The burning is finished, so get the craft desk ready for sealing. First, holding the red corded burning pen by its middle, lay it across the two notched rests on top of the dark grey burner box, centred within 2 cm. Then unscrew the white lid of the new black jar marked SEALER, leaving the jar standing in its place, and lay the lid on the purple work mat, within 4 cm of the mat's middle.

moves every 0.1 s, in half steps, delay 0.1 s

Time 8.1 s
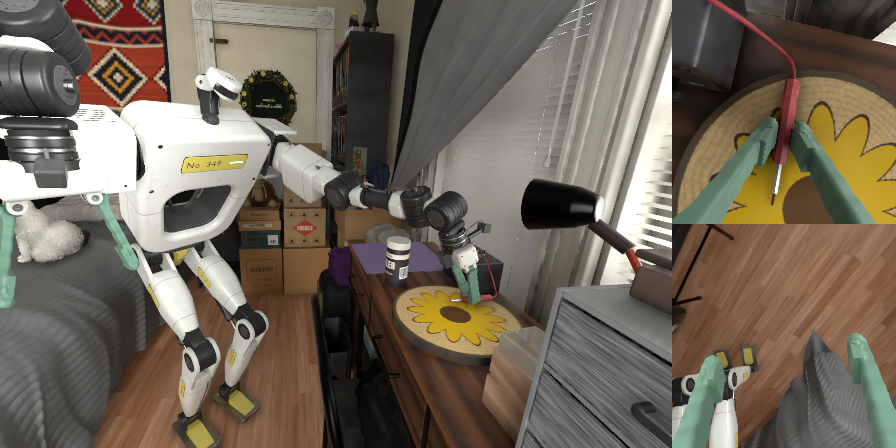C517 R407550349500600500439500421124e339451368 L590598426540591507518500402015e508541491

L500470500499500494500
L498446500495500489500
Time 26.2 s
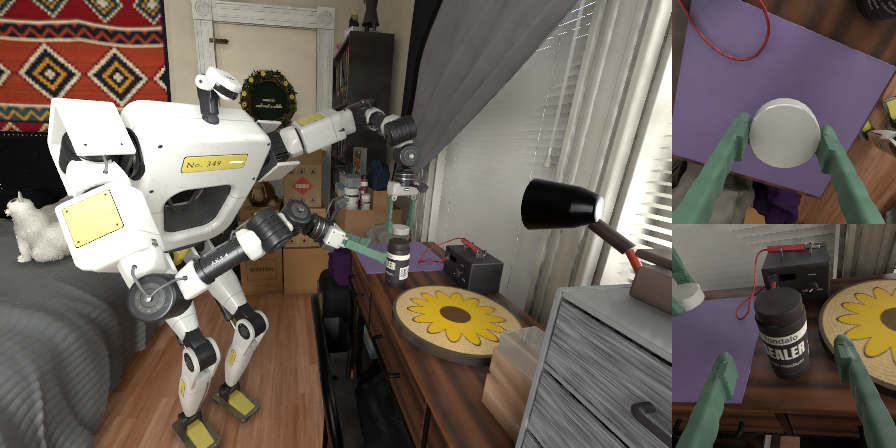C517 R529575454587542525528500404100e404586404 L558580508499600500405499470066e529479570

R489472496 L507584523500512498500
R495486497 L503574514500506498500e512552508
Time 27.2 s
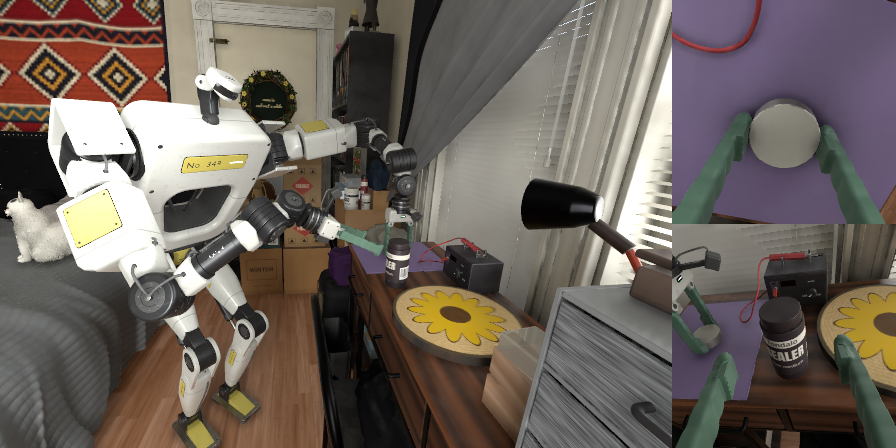C517 R526570453587542526528500404100e406585403 L559603513500600500402500479069e533496574

hold
hold
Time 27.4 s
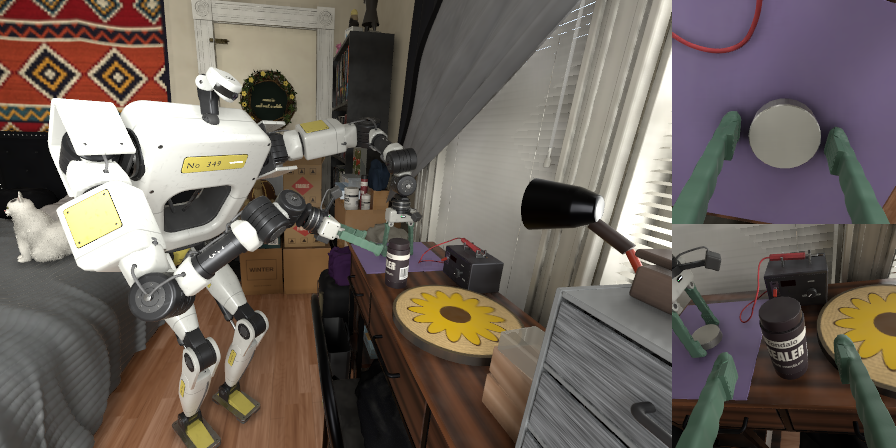C517 R526570453587542526528500404100e406585403 L559603513500600500402500479090e533496574

L500498500
L500488500
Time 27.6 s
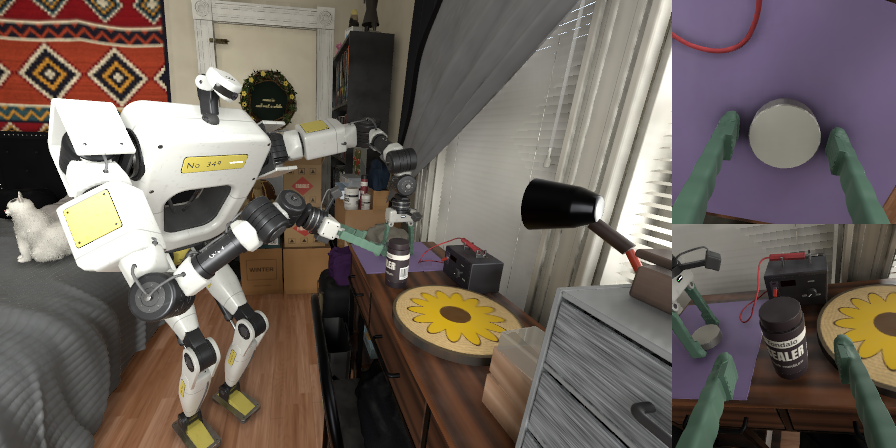C517 R526570453587542526528500404100e406585403 L559603513500600500402500479090e533496574

L500474500
L500454500
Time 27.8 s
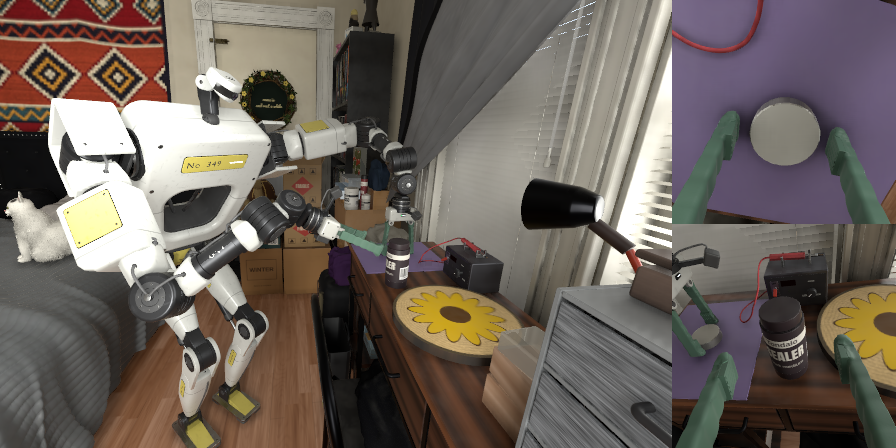C517 R526570453587542526528500404100e406585403 L559601513500600500402500479090e533495574

L500438500
L500436500
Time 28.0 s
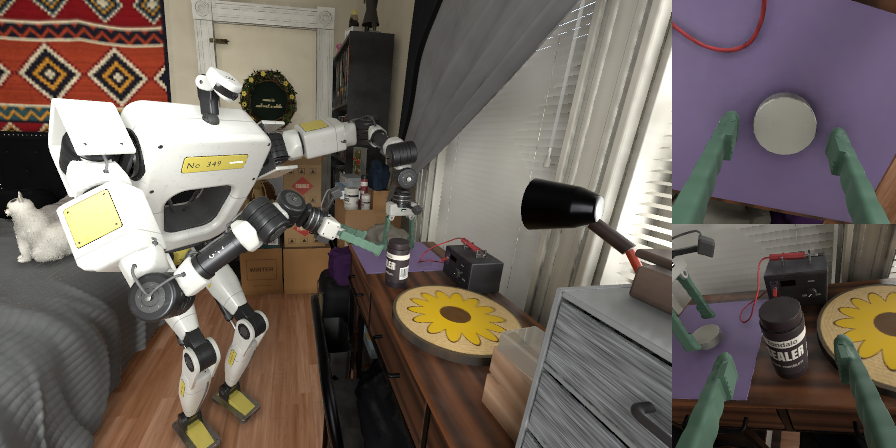C517 R526570453587542526528500404100e405585403 L559595513500600499402500479090e533493575

L500444500e492468500
L500458500
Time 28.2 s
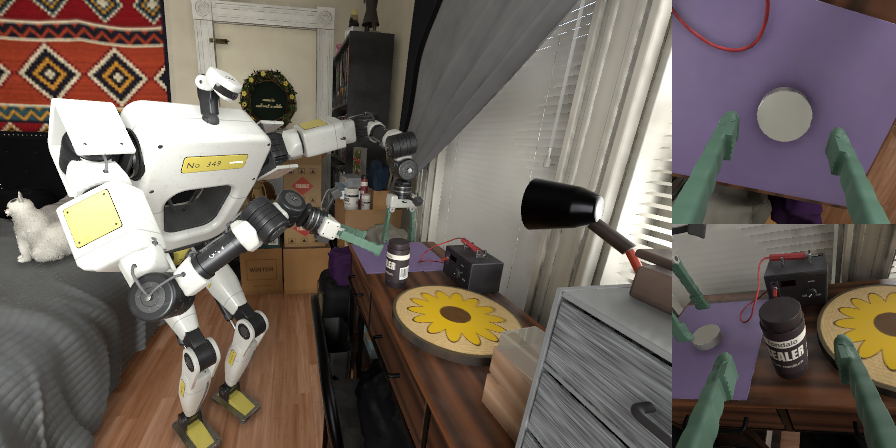C517 R526570453587542526528500404100e405585403 L559588513500600499402500479090e532490576

L500470500
L500486500
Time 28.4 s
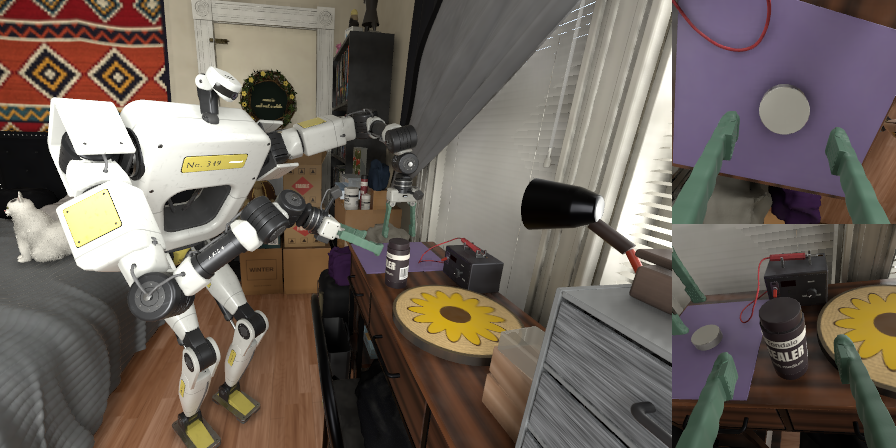C517 R526570453587542526528500404100e405585403 L559584513500600499402500479090e531487576

hold
hold
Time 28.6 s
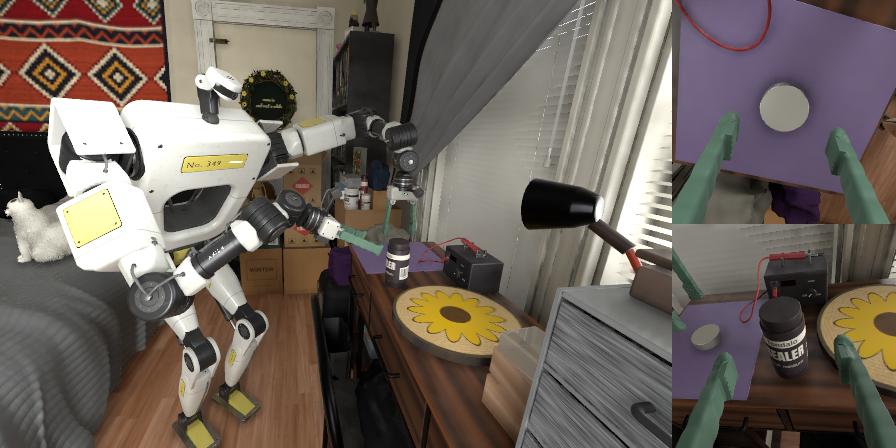C517 R526570453587542526528500404100e405585403 L559583513500600500402500479090e531486576

hold
hold
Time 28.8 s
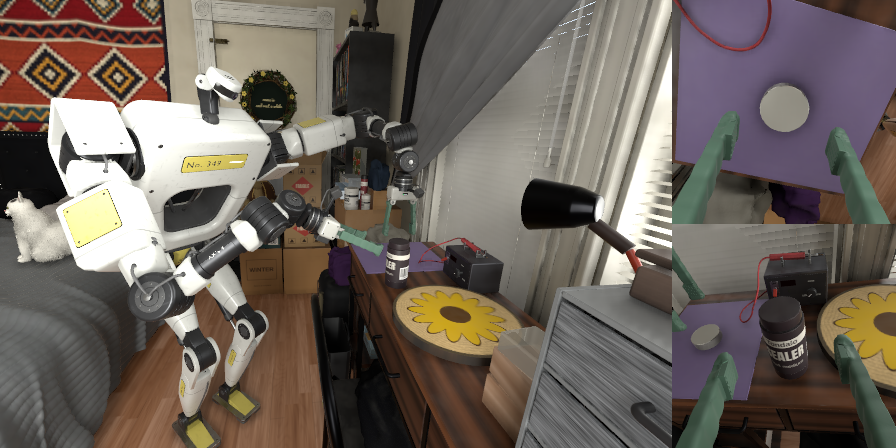C517 R526570453587542526528500404100e405585403 L559583513500600500402500479090e531486576

hold
hold
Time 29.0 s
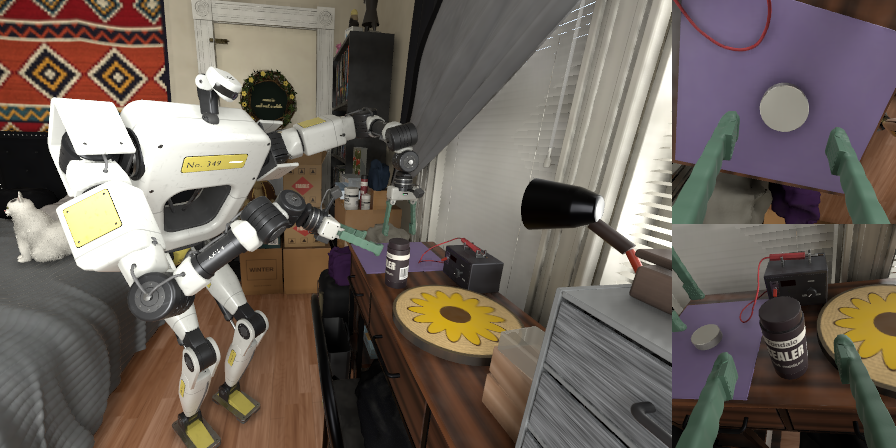C517 R526570453587542526528500404100e405585403 L559583513500600500402500479090e531486576

hold
hold
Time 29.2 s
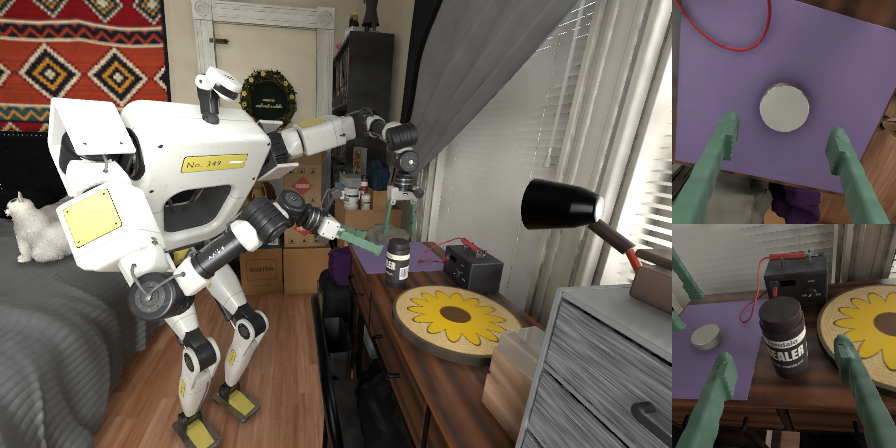C517 R526570453587542526528500404100e405585403 L559583513500600500402500479090e531486576

hold
hold
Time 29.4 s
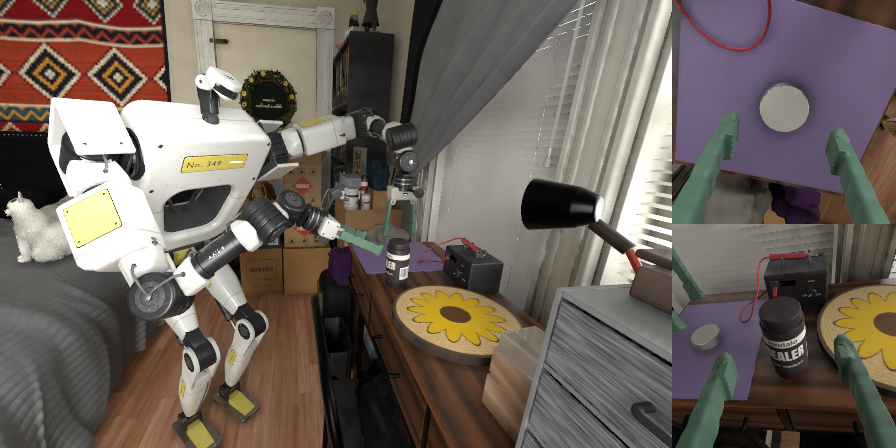C517 R526570453587542526528500404100e405585403 L559583513500600500402500479090e531486576

done
